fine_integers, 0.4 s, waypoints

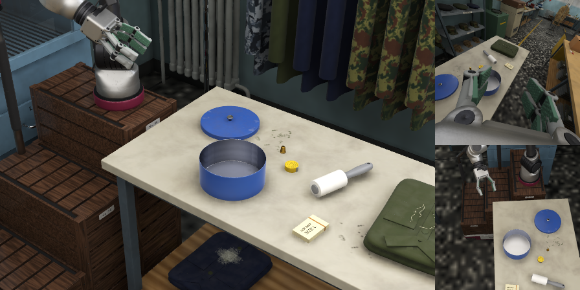R -60 -504 437, 28 -80 -53, -95 -31 -3, 72. Camera -1165 -1606 1194, 66 50 -56, 61 -80 0
-6049,-50444,43705,18984,-13905,10727,7201

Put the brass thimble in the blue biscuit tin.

4968,-56525,34267,20398,-13656,10235,4262
